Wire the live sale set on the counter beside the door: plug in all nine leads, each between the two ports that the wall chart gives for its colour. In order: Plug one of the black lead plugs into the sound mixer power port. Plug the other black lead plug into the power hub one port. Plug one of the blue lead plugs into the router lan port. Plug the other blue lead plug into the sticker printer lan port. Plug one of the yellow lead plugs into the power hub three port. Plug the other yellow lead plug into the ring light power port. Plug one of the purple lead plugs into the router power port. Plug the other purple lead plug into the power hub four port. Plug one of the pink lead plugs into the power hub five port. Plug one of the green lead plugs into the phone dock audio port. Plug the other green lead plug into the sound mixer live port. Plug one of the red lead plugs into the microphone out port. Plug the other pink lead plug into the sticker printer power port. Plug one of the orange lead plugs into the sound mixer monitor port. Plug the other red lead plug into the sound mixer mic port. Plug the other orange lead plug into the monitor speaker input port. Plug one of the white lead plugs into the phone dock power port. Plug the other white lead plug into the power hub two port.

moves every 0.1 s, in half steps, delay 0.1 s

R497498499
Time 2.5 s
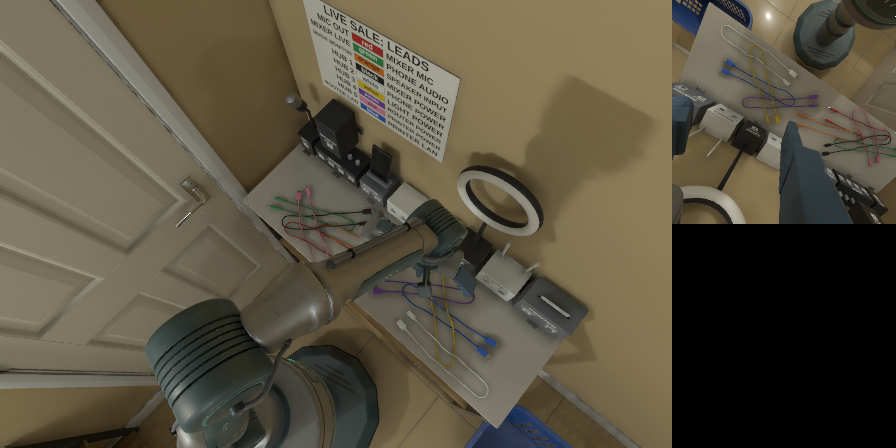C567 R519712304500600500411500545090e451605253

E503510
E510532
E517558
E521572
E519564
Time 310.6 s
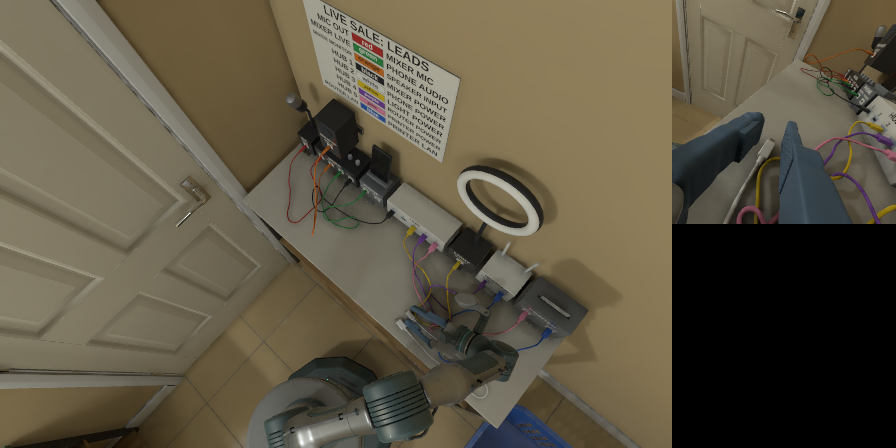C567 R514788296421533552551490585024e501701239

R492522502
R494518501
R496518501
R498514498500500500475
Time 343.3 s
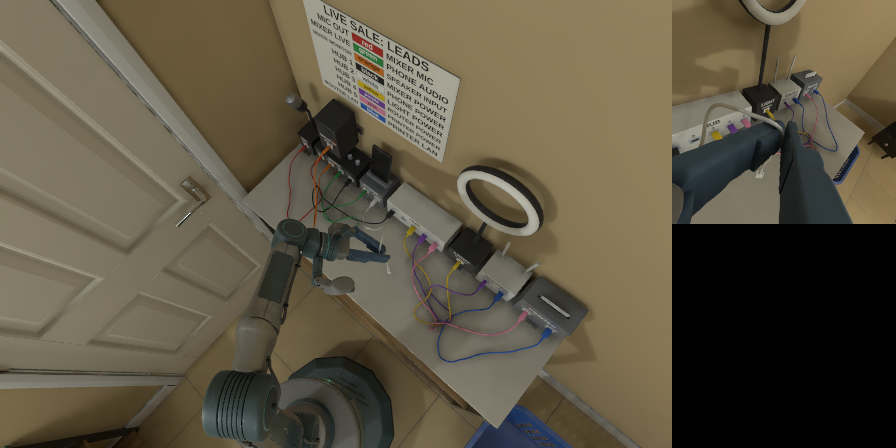C567 R499742324588547492490501400002e436676242

R468528502500536500500
R461532502500522500500
R450542502500510500500
R440556505
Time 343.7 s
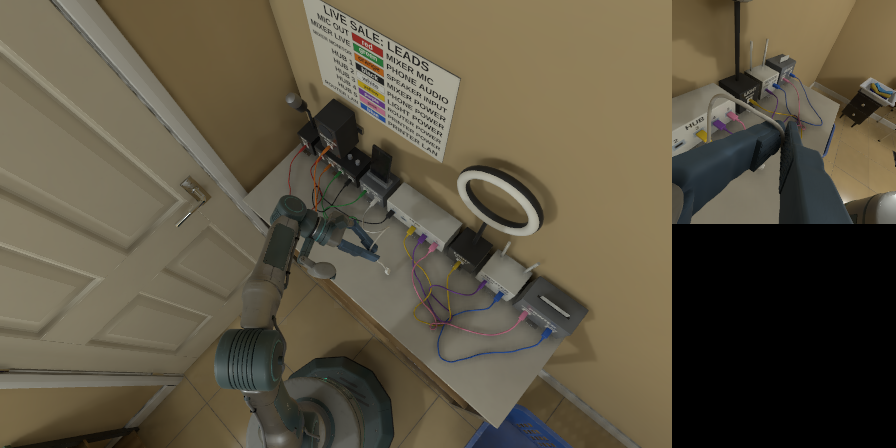C567 R492748326583547469465500406002e435682258

R430570507500498500500
R424582508501496502500
R420590509501494502500
R421592512501492502500
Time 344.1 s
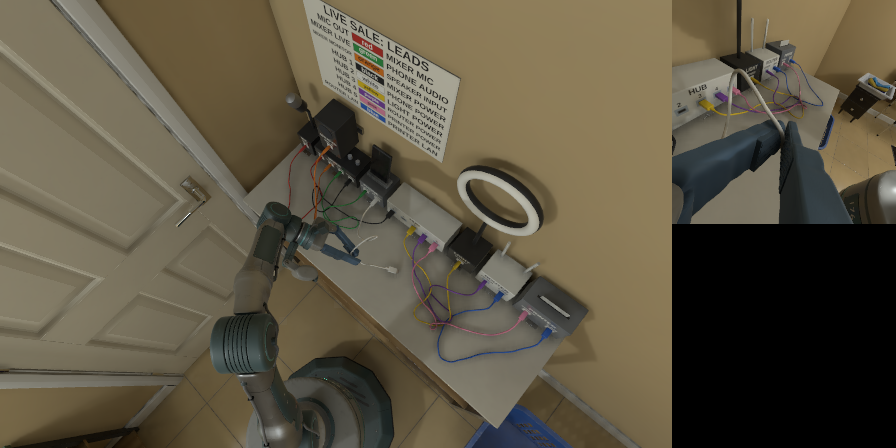C567 R478763327583546469465500406002e430686266

R426586514501492502500
R437576513501494502500
R455558510501496502500
R471542507501496502522
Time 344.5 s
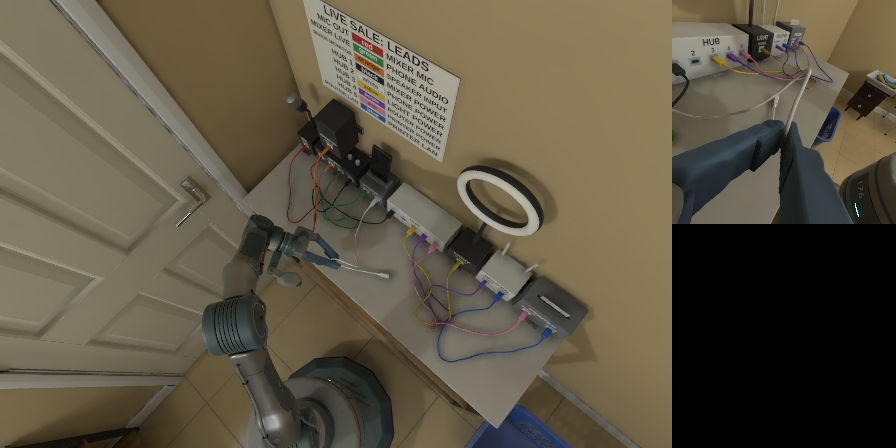C567 R462781331585546473470501405001e422692275

R486522502
hold
hold
R498496499
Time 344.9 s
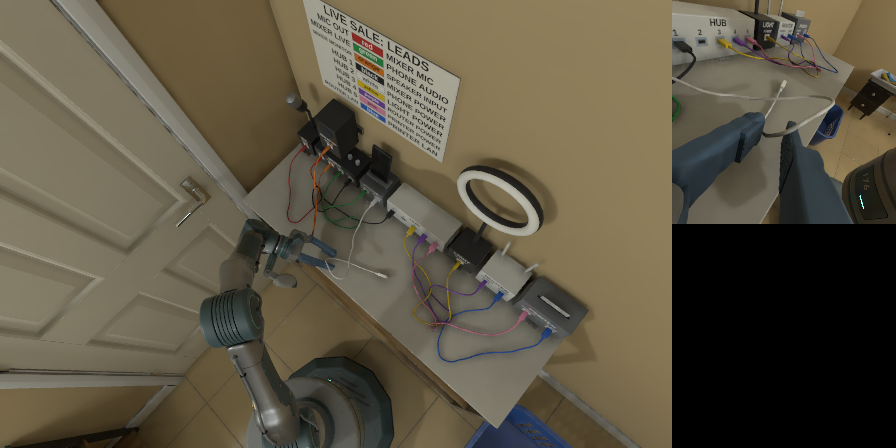C567 R458788332585546475471500404024e419695278

R480496504
R461492509
R446482516
R442468517500500500526
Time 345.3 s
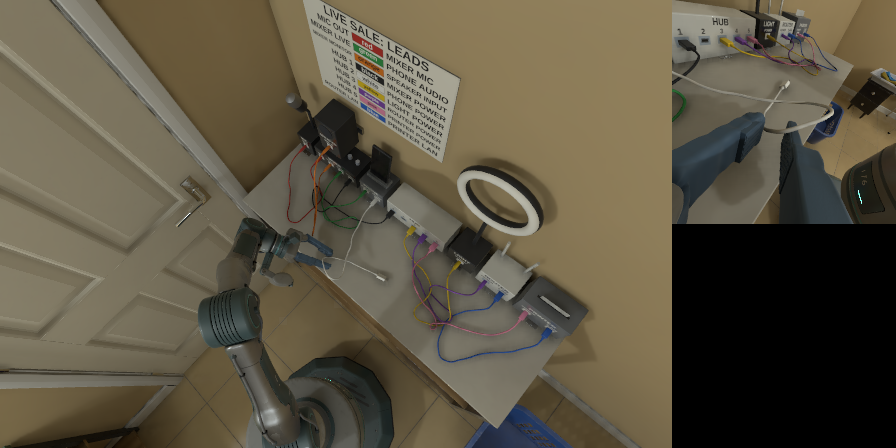C567 R454787333585547475471500404024e417696279

R455442511
R474422505
R492440500
hold
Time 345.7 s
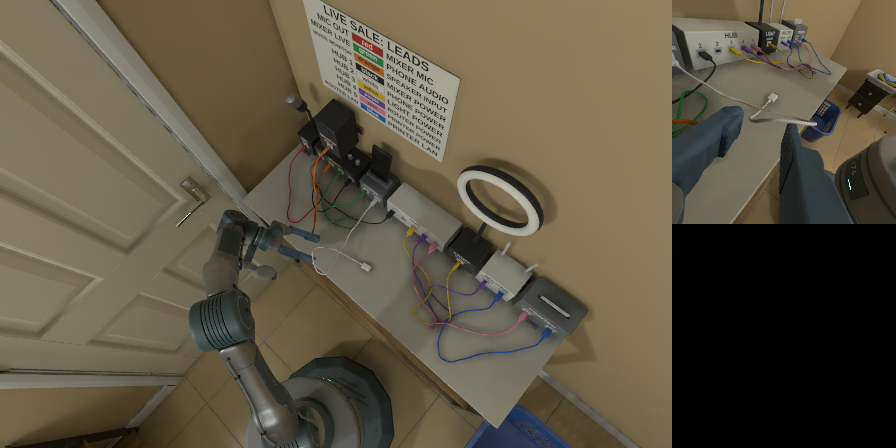C567 R444776336585547475471500404050e414695276

hold
hold
hold
hold
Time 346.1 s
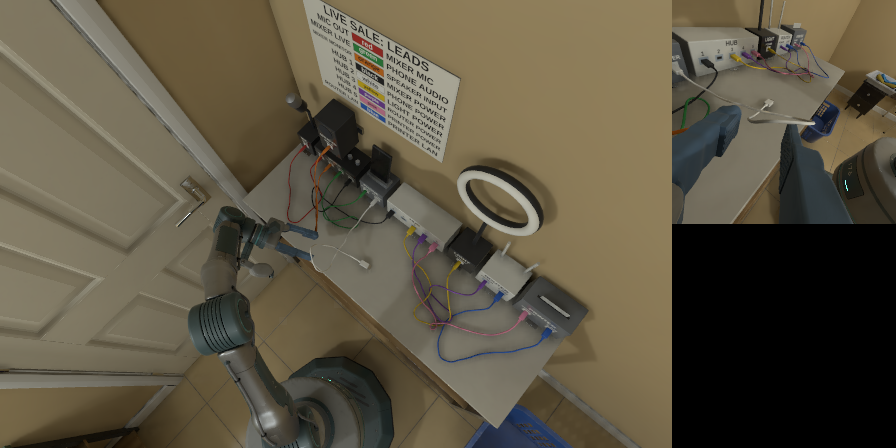C567 R444774336585547475471500404050e414694275

R497514503506492519500
R492532509509484539500
R487542514514480552500
R480550519512480555500
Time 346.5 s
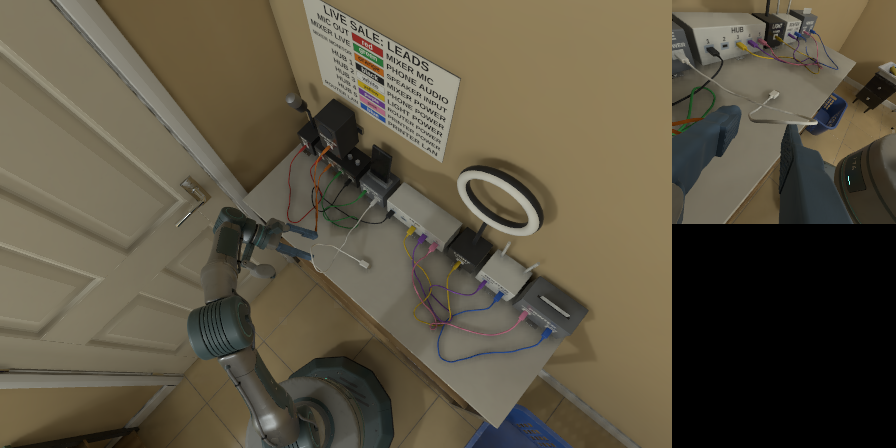C567 R443777337579558481477500403050e416691272

R472546524510482551500
R467540523506482542500
R466522522505484522500
R469502517502488500500
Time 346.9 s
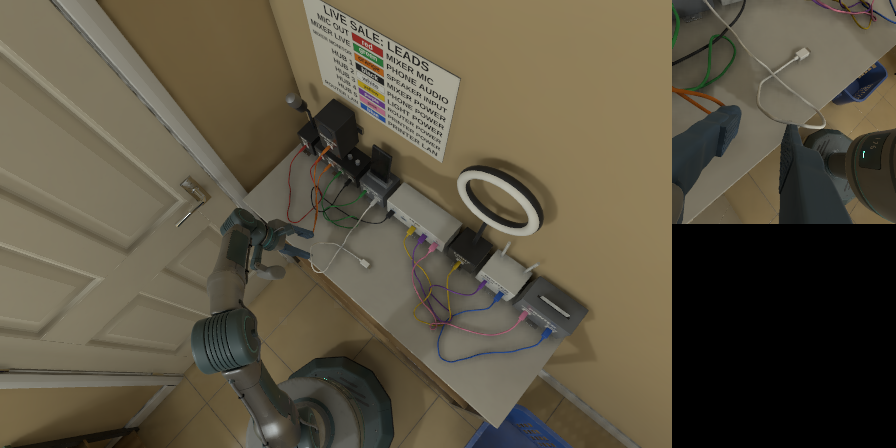C567 R438787342557582494490500400050e421686266

R479468513498494474500
R492436508498498454500
R508416504498504444500
R520412499498508444500
